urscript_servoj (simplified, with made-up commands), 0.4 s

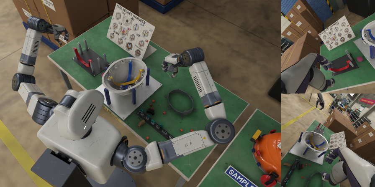R joints 100 47 -75 94 107 -76 -13, 551 -150 1205, 0 0 -100, 45 89 0, 32, tips 15 23 124, 23 70 125, 7 71 125, -10 40 66, -21 39 59. L joints 38 63 4 89 64 -94 -5, 532 545 1127, 0 1 -100, -100 4 0, 33, tips 15 -23 125, 24 -70 126, 7 -71 125, -10 -40 66, -21 -39 59. Torso joints 729. Base. Camera -177 -377 2113, 50 27 -83, 47 -88 0
right: servoj([1.7464, 0.8260, -1.3020, 1.6450, 1.8738, -1.3263, -0.2249])
right: rq_move(169)
right: set_thumb([0.015, 0.023, 0.124])
right: set_index([0.023, 0.070, 0.125])
right: set_middle([0.007, 0.071, 0.125])
right: set_ring([-0.010, 0.040, 0.066])
right: set_little([-0.021, 0.039, 0.059])
left: servoj([0.6669, 1.0987, 0.0629, 1.5455, 1.1163, -1.6351, -0.0870])
left: rq_move(167)
left: set_thumb([0.015, -0.023, 0.125])
left: set_index([0.024, -0.070, 0.126])
left: set_middle([0.007, -0.071, 0.125])
left: set_ring([-0.010, -0.040, 0.066])
left: set_little([-0.021, -0.039, 0.059])
set_torso([0.729])
set_base([0.000, 0.000, 0.0000])

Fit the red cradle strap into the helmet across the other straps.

right: set_thumb([0.016, 0.024, 0.124])
right: set_middle([0.006, 0.071, 0.125])
left: servoj([0.6250, 0.9738, -0.0106, 1.3746, 1.0518, -1.4277, -0.2556])
left: rq_move(165)
left: set_thumb([0.015, -0.022, 0.125])
left: set_index([0.024, -0.071, 0.125])
set_base([0.000, 0.000, -0.0001])
